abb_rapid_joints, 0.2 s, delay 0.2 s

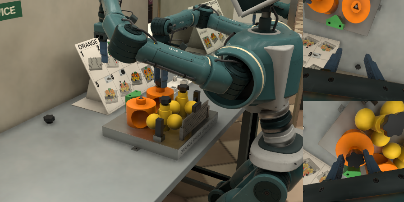R joints 103 6 -89 96 -77 91 -147, 372 57 149, 0 0 -100, -83 55 0, 46. L joints 117 40 -93 85 -70 105 -130, 483 215 270, 0 0 -100, -4 100 0, 54. Torso joints 363. Base. Camera -269 1196 644, 47 -79 -40, -86 -52 1
T_ROB_R: MoveAbsJ [102.8,6.2,-88.9,95.8,-76.9,91.1,-146.7], vmax, fine, tool0;
T_ROB_R: g_MoveTo 45.6;
T_ROB_L: MoveAbsJ [117.1,40.0,-93.3,85.2,-70.3,105.5,-130.2], vmax, fine, tool0;
T_ROB_L: g_MoveTo 54.0;
Set_torso [362.9];
Set_base [0.0,0.0,0.0];

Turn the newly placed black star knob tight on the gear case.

T_ROB_R: MoveAbsJ [102.8,6.3,-89.0,95.8,-76.7,91.0,-144.7], vmax, fine, tool0;
T_ROB_R: g_MoveTo 0.5;
T_ROB_L: MoveAbsJ [117.0,39.9,-93.3,85.0,-70.3,105.5,-130.2], vmax, fine, tool0;
Set_base [0.0,0.1,0.0];
